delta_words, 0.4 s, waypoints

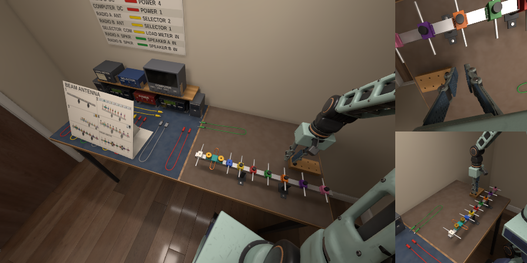R 405 564 306, 0 100 0, -95 0 30, 20. Head 33 52. Camera 675, 0 78 62, 100 0 0

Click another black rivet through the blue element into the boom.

R right 60 down 31 away 9 tipaway 0 E499500
